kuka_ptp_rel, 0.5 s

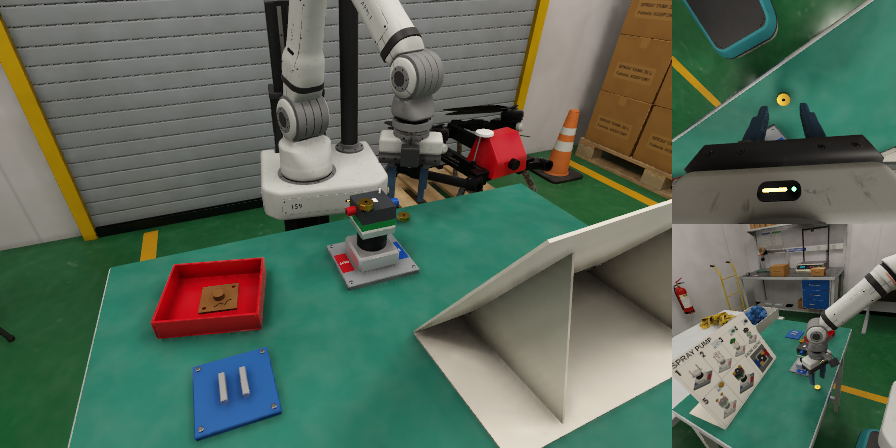R joints -25 9 124 0 48 44, 421 165 64, 0 0 -100, 33 94 0, 44. Torso joints 399. Camera 1066 -76 445, -82 13 -55, 17 99 -3

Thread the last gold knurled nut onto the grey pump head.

PTP_REL {A1 -0.15, A2 0.86, A3 0.82, A4 -0.08, A5 -2.00, A6 -1.24}
